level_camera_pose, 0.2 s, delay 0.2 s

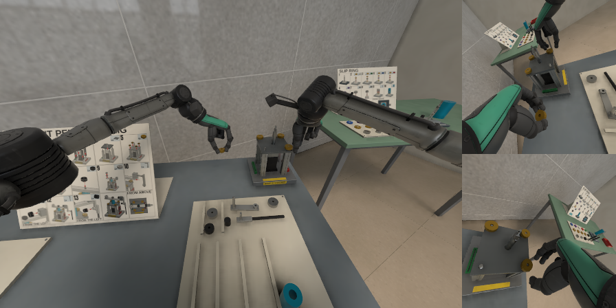R 219 288 455, 0 100 0, 44 0 90, 34, tips 15 23 125, 24 71 126, 6 71 125, -10 40 66, -21 39 59. L -41 306 474, 8 99 -14, -89 1 -46, 17, tips 15 -29 125, 23 -59 125, 6 -62 125, -10 -43 56, -22 -42 51. Base. Head 6 21. Camera 1208, -2 57 82, 100 3 0
R555572364500600500544500590034t500500500i500500500m500500500r500500500l500500500 L490576368508599486411501454017t500500500i500500500m500500500r500500500l500500500 B500500500 E500500

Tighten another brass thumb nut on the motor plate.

R549572365500600500544500590033i500499500 L489577369509599486411501453002t500488497i499503499m500508497l501500500
